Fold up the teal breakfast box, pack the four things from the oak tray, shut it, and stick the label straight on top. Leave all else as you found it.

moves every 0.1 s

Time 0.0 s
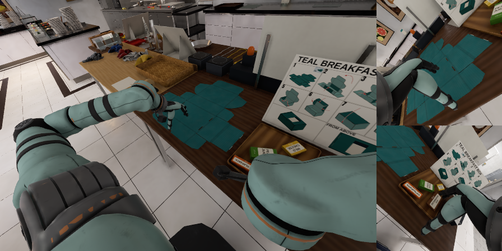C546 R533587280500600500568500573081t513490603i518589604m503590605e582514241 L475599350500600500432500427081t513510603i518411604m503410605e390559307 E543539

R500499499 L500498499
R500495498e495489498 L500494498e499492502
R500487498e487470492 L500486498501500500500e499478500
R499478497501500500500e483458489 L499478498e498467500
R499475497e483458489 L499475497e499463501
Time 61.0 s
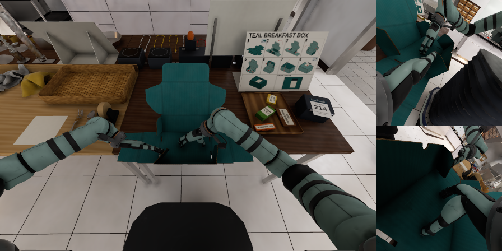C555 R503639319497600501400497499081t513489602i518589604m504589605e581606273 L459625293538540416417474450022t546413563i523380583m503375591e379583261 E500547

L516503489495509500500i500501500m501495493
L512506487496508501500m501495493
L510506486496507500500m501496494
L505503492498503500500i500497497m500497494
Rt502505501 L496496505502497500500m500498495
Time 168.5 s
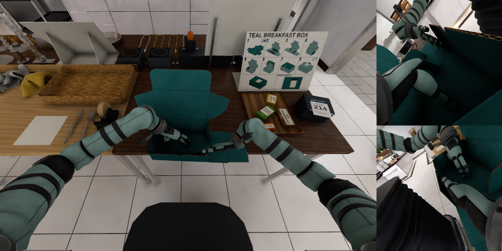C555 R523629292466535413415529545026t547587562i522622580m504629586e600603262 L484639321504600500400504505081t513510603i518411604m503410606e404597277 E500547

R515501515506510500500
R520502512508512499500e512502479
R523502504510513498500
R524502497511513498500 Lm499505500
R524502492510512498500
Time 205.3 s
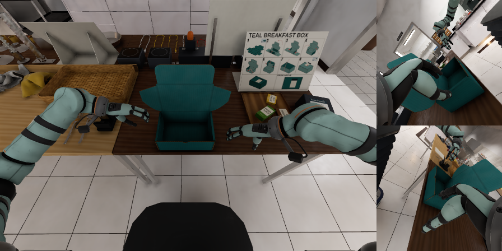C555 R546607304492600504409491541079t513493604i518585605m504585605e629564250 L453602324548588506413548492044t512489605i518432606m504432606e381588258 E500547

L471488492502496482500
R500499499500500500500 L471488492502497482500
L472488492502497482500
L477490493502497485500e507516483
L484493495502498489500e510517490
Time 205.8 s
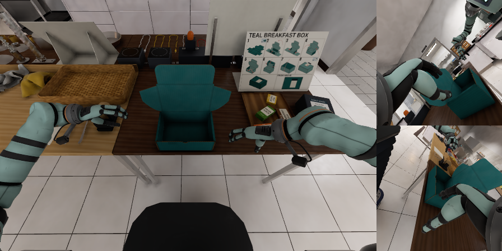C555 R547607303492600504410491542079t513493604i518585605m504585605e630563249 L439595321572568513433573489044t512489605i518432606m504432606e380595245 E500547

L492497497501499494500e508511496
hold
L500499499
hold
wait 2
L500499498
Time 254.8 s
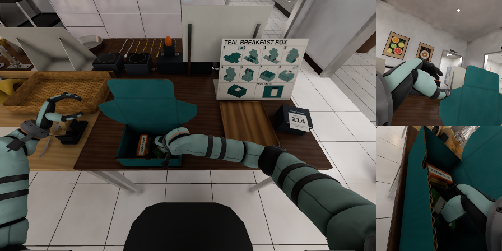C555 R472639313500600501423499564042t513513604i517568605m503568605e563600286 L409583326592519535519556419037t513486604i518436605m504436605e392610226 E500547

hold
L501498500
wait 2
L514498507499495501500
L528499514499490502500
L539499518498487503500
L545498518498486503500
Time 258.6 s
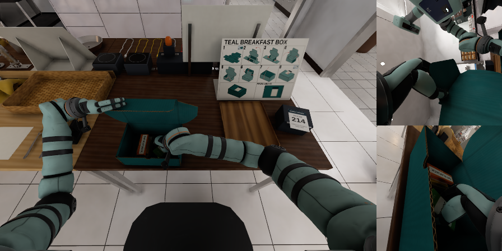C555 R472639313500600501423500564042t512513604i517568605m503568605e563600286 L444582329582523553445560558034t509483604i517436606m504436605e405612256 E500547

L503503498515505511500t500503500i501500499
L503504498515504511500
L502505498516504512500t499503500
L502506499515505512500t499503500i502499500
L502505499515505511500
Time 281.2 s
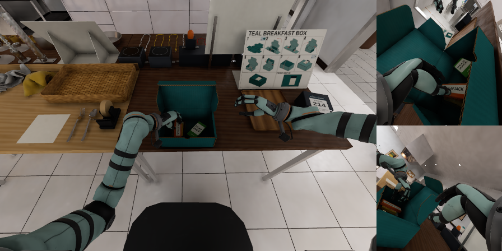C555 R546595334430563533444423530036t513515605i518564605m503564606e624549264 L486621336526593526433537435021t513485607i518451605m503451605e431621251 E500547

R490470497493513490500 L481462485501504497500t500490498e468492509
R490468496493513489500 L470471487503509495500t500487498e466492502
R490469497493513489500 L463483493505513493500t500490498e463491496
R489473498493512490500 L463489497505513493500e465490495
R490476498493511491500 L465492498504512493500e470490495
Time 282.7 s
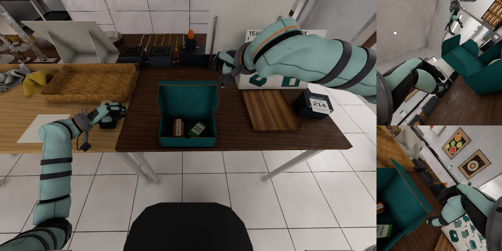C555 R521566342492597523475475594050t513508605i518570605m503570605e605543289 L435604336559565548450576459007t513471605i518451605m503451605e406617239 E500547

R464504524492516497500
R461507530492516497500
R464509529493515498500
R471508523495512499500
R482505514497508500500 L501498499
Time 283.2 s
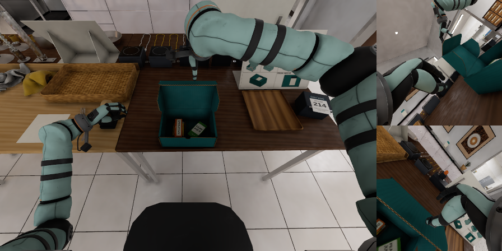C555 R503570355500599511499489599050t513508605i518570605m503570605e576539304 L435604335559564549451577459007t513471605i518451605m503451605e407617239 E500547

R494501505
hold
hold
hold
hold
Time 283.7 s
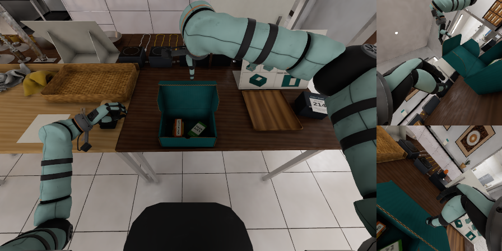C555 R502571356500599510501490599050t513508605i518570605m503570605e573539305 L435604336559564549451577459007t513471605i518451605m503451605e407617239 E500547

hold
R502499499
L501498498
hold
hold
L500499499
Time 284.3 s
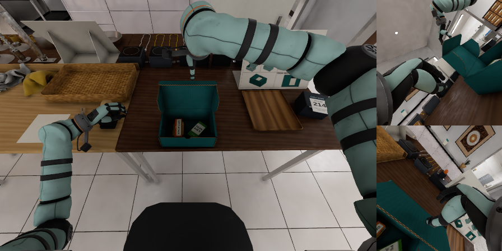C555 R502571356500599510501490599050t513508605i518570605m503570605e573539305 L435604335559564549451577459007t513471605i518451605m503451605e407617239 E500547

R501500498
R501507492497500500500
R501515485495500500500
R501518477495500500500
R501518472497500500500
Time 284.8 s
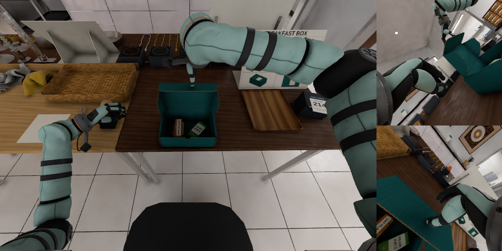C555 R502577350500600505501495600050t513508605i518570605m503570605e575540304 L435604335559564549451577459007t513471605i518451605m503451605e407617239 E500547

R501519471
R501520473501500500500
R501523474504500500500
R501524476507500500500t500500499
R501523480509500500500
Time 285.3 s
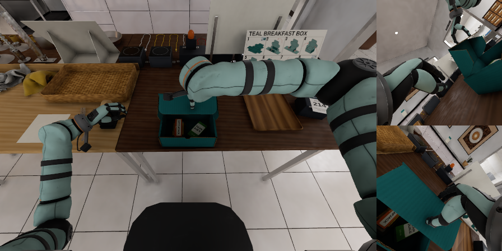C555 R502589337500599511501489599051t513508605i518572605m503572605e577545304 L435604335559564549451577459007t513471605i518451605m503451605e407617239 E500547

R501522483510500499500i499499500
R501519487510500499500
R501516491511500500500i499497500 L501498499
R500515493512500500500m500498499
R501515493512500500500t500502501
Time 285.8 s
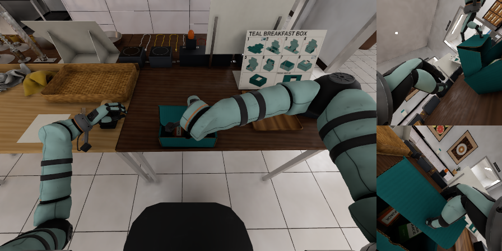C555 R502599331500595531501469595053t513506604i517571605m503571605e576553304 L435604336559564549451577459007t513471605i518451605m503451605e407617239 E500547

R501516493512500500500t500503501i500498500m501498500
R501518492512500500500
R501518492512500500500i501498500e496531494
R501517492512500500500t500503500m500499500e498537491
R501516492511500500500e498534490
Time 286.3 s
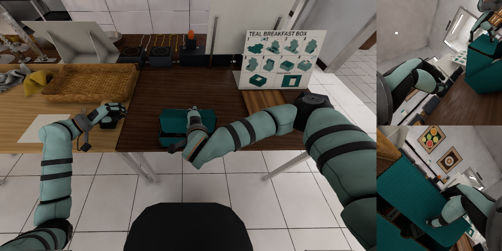C555 R502607328500586551501449586051t513507605i518570605m504570605e574568302 L435604336559564549451577459007t513471605i518451605m503451605e407617239 E500547

R501514494509500500500t500504500e498526491
R501508497505500500500
R501503499m499499500
Rt500505500
hold
R501500500t500503500i500501500m500501500
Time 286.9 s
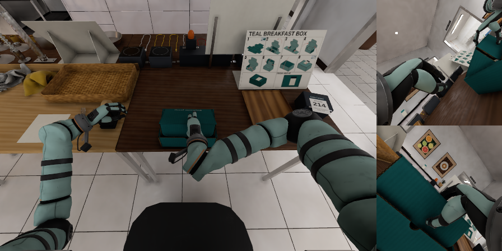C555 R502611326500581558500442581052t513506605i518571605m503571605e573575299 L435604336559564549451577459007t513471605i518451605m503451605e407617239 E500547

R500500495497501499500e501510495
R500501489494501500500m500501500e502519490
R500505486492501500500i500500501e503523488
R500510486492500500500t500499500e501525487
R500515489495500500500i500498500e501522487
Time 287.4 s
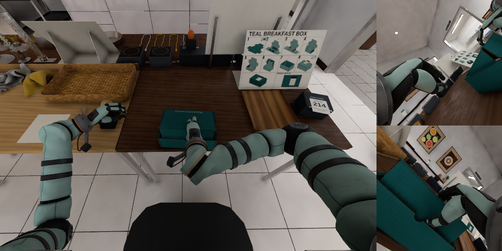C555 R502614320500587549501451587053t513509605i518575606m503574605e574585294 L435604335559564549451577459007t513471605i518451605m503451605e407617239 E500547

R500519493497500500500t500497500i500497500e501517489
R501518496
R501516498499500500500
R501514499i500498500m500498501
R501511499
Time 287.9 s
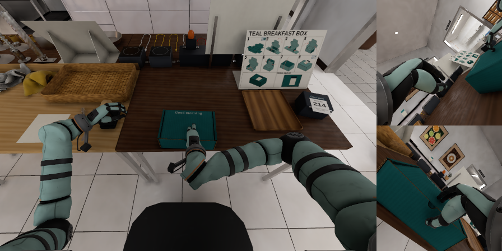C555 R502623319501588547501453588055t513506605i518573606m503574605e575591290 L435604336559564549451577459007t513471605i518451605m503451605e407617239 E500547

R502500500
R503489503m500496501e503493504
R506479506499499500500m500495500e507486507
R511473506501496500500i499500500m500499500e515479508
R520472507503492500500i500501500m500501500e529465510
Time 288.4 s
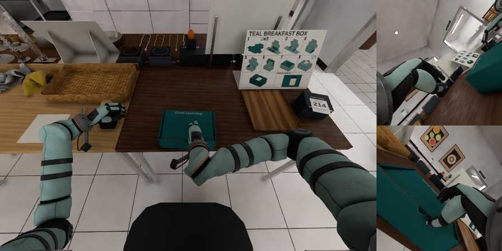C555 R504616320499588547499453588053t513506605i518572606m503571606e578586292 L435604336559564549451577459007t513471605i518451605m503451605e407617239 E500547

R528475507505490500500e539453509
R528483507504489501500
R525491507503489501500
R527493508503487501500
R532492510503485502500e543451482
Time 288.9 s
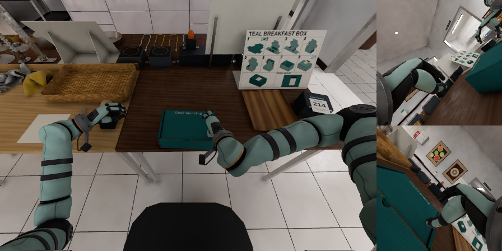C555 R518609325487584553481446582055t513506605i518572606m503573606e599562292 L435604336559564549451577459007t513471605i518451605m503451605e407617239 E500547

R535491510503484502500e542453474
R536491510503483502500e539460467
R536491511504482502500e535468463
R536491511504483502500e529477463
R535491511503483503500e525484464
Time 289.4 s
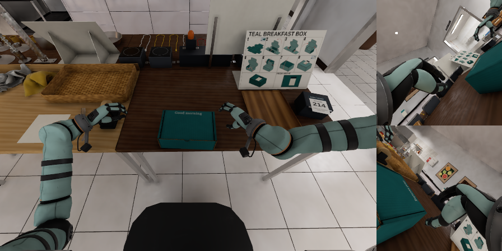C555 R536604331468579551459439568055t513506605i518572606m503573606e619542275 L435604336559564549451577459007t513471605i518451605m503451605e406617239 E500547

R534492511503483502500
R528494509503486501500
R521497506502491501500
R511498503501495500500
R503498501500498500500
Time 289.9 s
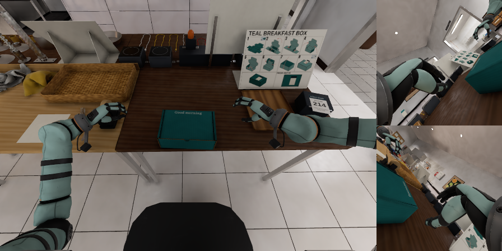C555 R549602335456577546446436555055t513506605i518572606m503573606e625541263 L435604336559564549451577459007t513471605i518451605m503451605e406617239 E500547

hold
hold
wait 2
R499498499
R498498498
hold
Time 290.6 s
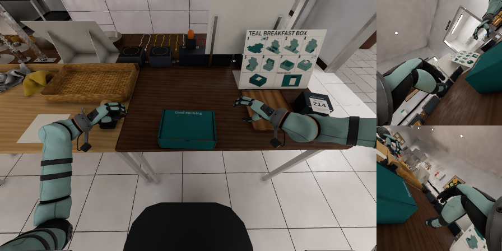C555 R549601335455577546447436555055t513506605i518572606m503573606e625541263 L435604336559564549451577459007t513471605i518451605m503451605e406617239 E500547

R499498499
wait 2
R500499499
R502501501500501499500
R504504504500502497500
R507508506499504496500e501506500
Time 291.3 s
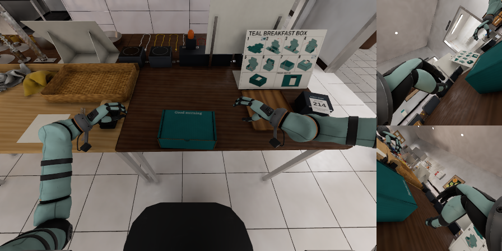C555 R549602336457578546446437556055t513506605i518572606m503573606e625541263 L435604336559564549451577459007t513471605i518451605m503451605e406617239 E500547

R510512508497505494500e500510501
R513516508496505493500e501513499
R515519508496504493500e501515499
R516521507495504493500e501517498
R515522505493503493500e501519497
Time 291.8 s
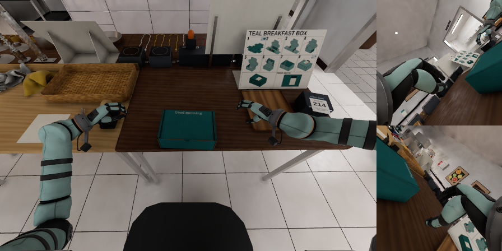C555 R557613341471586543444449565055t513506605i518572606m503573606e626549262 L435604336559564549451577459007t513471605i518451605m503451605e406617239 E500547

R515521502493501495500e501518496
R513519499494499498500e502521493
R512514499496498502500
R512508500499497505500e502524487
R515502502503498508500e501524486
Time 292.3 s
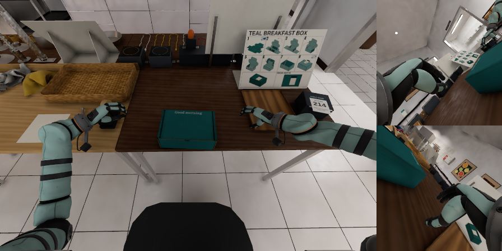C555 R564623341470589533443455569055t513506605i518572606m503573606e627560257 L435604336559564549451577459007t513471605i518451605m503451605e406617239 E500547

R519495505508501511500e502524482
R527490508512505512500e502523479
R537485511516510512500e501522477
R548481512520515511500e501521475
R561481510521521508500e501519474
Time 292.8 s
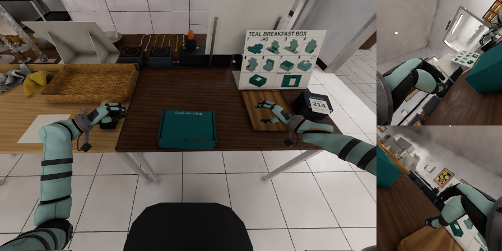C555 R582616347459571558463429560055t513506605i518573606m503573606e628571246 L435604336559564549451577459007t513471605i518451605m503451605e406617239 E500547

R571483506519527506500e500517473
R578486499517530504500e500513474
R580490492513531501500e499511475
R576495486509531500500e499509478
R568499482506529500500e499507481
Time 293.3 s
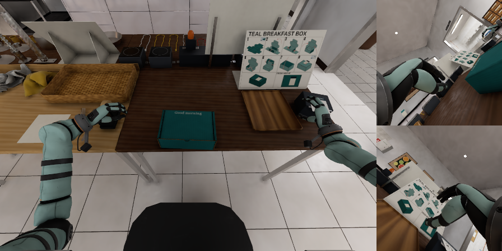C555 R625609346495549587497413549055t513506605i518573606m503573606e629576232 L435604336559564549451577459007t513471605i518451605m503451605e406617239 E500547

R557502481503525500500e499506485
R545502483501520500500e499504488
R533502485500515500500e499503492
R520502489499510500500e499502495
R509500495499505499500
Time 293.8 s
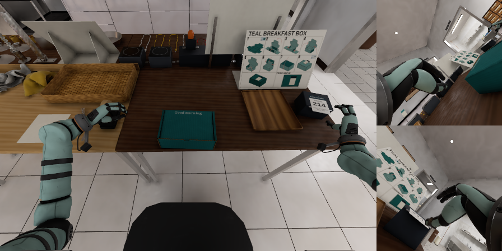C555 R649611338525547585514412545055t513506605i518573606m503573606e629577226 L435604336559564549451577459007t513471605i518451605m503451605e406617239 E500547

R502499498500502499500
hold
hold
hold
hold
R500505506t500505500i500496500m500495500
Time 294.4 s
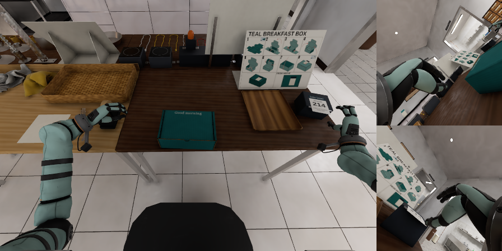C555 R650611338526547584514412545055t513506605i518573606m503573606e628577226 L435604336559564549451577459007t513471605i518451605m503451605e406617239 E500547

R503513513t500511500i500490500m500489500
R505520519t500512500i500489500m500488500
R506523523t500503500i500498500m500498499
R505516523t501514497i500492498m500495498
R504507520t500502500i500496500m500497500
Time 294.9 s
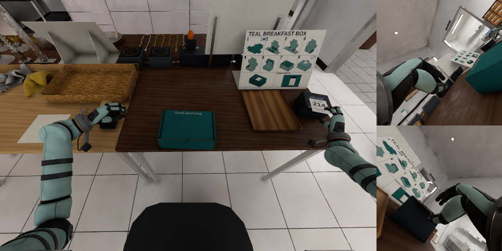C555 R653621348526547585514412545035t513516604i518563605m503563605e623586239 L435604336559564549451577459007t513471605i518451605m503451605e406617239 E500547

R504501516i500498500m500499500
R504498513t501510498i500492499m500495499
R502497507t500499500i500499500m500499500
R500498502i500501500
hold
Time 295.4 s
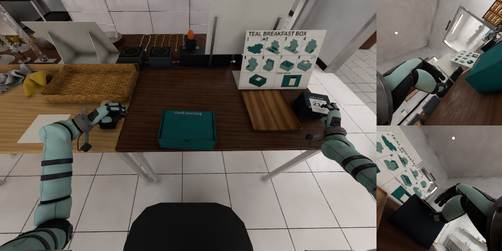C555 R655622354526547584514412545024t513522604i518558605m503559605e621587246 L435604336559564549451577459007t513471605i518451605m503451605e406617239 E500547

hold
Rt500501500i500498500m500497500 Lt500499500i500501500m500501500
Rt500504500i500496500m500495500 Lt500496499i500502500
Ri500496500 Lt500499500i500501500
Rt500504500i500496500m500495500
